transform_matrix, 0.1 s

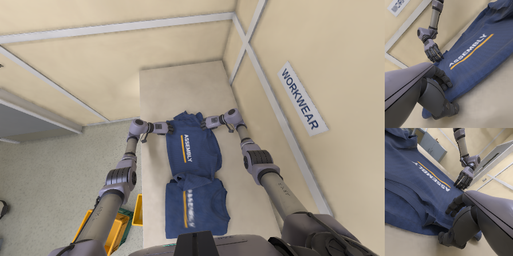R 527 -149 20, 9 18 -98, -1 98 18, 46, tips 16 17 124, 23 77 125, 5 79 125, -14 78 122, -35 78 109. L 523 134 20, 9 -18 -98, -1 98 -19, 39, tips 16 -19 124, 23 -72 125, 5 -75 125, -13 -72 122, -34 -73 110. Base. Camera 216 -6 868, 36 -4 -93, -11 -99 0
right matrix: -0.996 -0.006 0.087 0.527 0.010 0.983 0.181 -0.149 -0.087 0.181 -0.980 0.020; gripper: 0.046; thumb: 0.016 0.017 0.124; index: 0.023 0.077 0.125; middle: 0.005 0.079 0.125; ring: -0.014 0.078 0.122; little: -0.035 0.078 0.109
left matrix: -0.996 -0.009 0.088 0.523 -0.026 0.983 -0.184 0.134 -0.085 -0.186 -0.979 0.020; gripper: 0.039; thumb: 0.016 -0.019 0.124; index: 0.023 -0.072 0.125; middle: 0.005 -0.075 0.125; ring: -0.013 -0.072 0.122; little: -0.034 -0.073 0.110
base: 0.000 0.000 0.000

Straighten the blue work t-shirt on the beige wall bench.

right matrix: -0.996 -0.006 0.089 0.525 0.013 0.978 0.210 -0.145 -0.089 0.211 -0.974 0.017; gripper: 0.000; thumb: 0.020 0.062 0.108; index: 0.021 0.053 0.119; middle: 0.005 0.065 0.122; ring: -0.013 0.073 0.122; little: -0.034 0.074 0.109
left matrix: -0.996 -0.008 0.088 0.521 -0.025 0.980 -0.199 0.132 -0.084 -0.201 -0.976 0.017; gripper: 0.000; thumb: 0.018 -0.053 0.114; index: 0.022 -0.056 0.121; middle: 0.005 -0.065 0.123; ring: -0.013 -0.069 0.122; little: -0.033 -0.069 0.110
